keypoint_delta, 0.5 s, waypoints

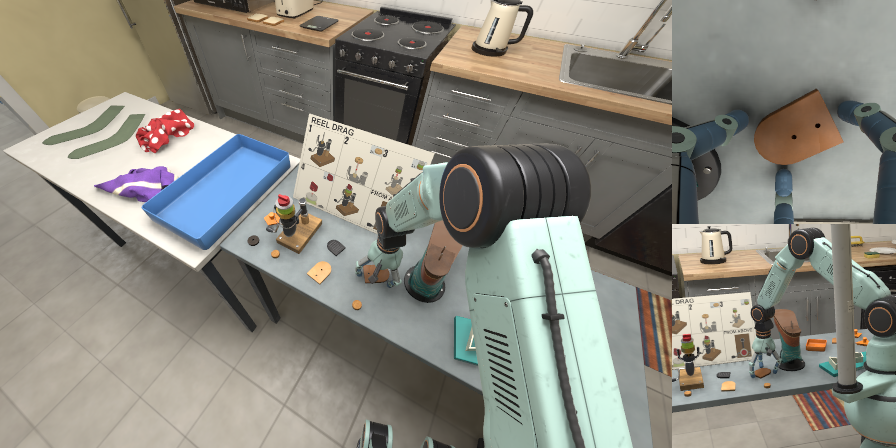R 134 743 393, 0 100 1, -54 -1 84, 84, tips 0 -45 147, 53 31 147, -39 22 146. Base. Camera 1517, 0 79 61, 100 0 0

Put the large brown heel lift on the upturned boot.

R499503499484500527520501472t500510500i491495500m509495499 B500500500
